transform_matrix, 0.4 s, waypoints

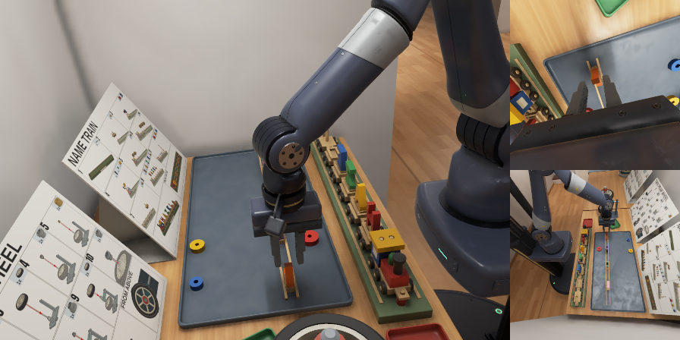R 475 122 86, 1 0 -100, 100 2 1, 28. Base. Camera 518 661 601, -1 -85 -52, -99 7 -10
matrix: -0.020 1.000 0.012 0.475 1.000 0.020 -0.001 0.122 -0.002 0.012 -1.000 0.086; gripper: 0.028
base: 0.000 0.000 0.000

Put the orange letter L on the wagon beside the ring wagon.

matrix: -0.027 1.000 0.009 0.476 1.000 0.027 -0.002 0.121 -0.002 0.009 -1.000 0.051
